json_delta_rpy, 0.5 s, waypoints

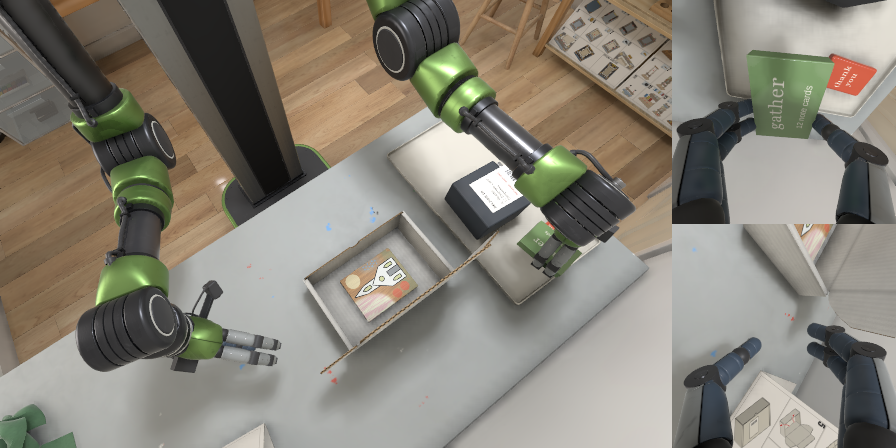R 555 -256 902, 46 45 -77, 55 54 64, 50, tips 0 -34 145, 12 34 147, -12 33 146. L 733 285 872, 22 2 -97, -8 100 0, 59, tips 0 38 145, 12 -38 147, -12 -37 147. Base. Camera 667 -133 1497, -34 17 -92, 58 81 -6

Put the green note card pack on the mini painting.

{"right": {"position": {"x": 0.4, "y": 0.3, "z": 46.7}, "rotation": {"roll": 0.0, "pitch": 0.1, "yaw": 0.0}, "thumb": {"thumb_x": 0.0, "thumb_y": -0.1, "thumb_z": -0.5}, "index": {"index_x": 0.0, "index_y": -0.1, "index_z": 0.1}, "middle": {"middle_x": 0.0, "middle_y": 0.6, "middle_z": 0.1}}, "left": {"position": {"x": 0.3, "y": -0.5, "z": 46.5}, "rotation": {"roll": 0.0, "pitch": 0.1, "yaw": 0.0}, "grip": 0.35, "thumb": {"thumb_x": 0.0, "thumb_y": -17.3, "thumb_z": -2.9}, "index": {"index_x": 0.0, "index_y": 14.3, "index_z": -2.0}, "middle": {"middle_x": 0.0, "middle_y": 16.0, "middle_z": -2.1}}, "base": {"forward": 0.1, "left": 0.0, "turn_left": 0.0}}
